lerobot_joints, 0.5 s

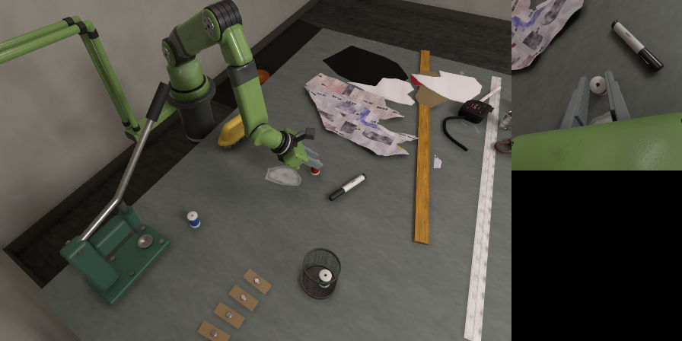R joints 17 52 113 90 48 8, 477 13 44, 50 52 -69, 72 -70 0, 26. Camera 745 -599 793, -41 50 -76, 82 57 -7
{"j1.pos": 16.9, "j2.pos": 52.3, "j3.pos": 112.6, "j4.pos": 89.8, "j5.pos": 47.6, "j6.pos": 8.3, "grip.pos": 25}

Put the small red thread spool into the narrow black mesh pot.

{"j1.pos": 17.2, "j2.pos": 47.1, "j3.pos": 112.9, "j4.pos": 88.3, "j5.pos": 44.1, "j6.pos": 16.8, "grip.pos": 16}
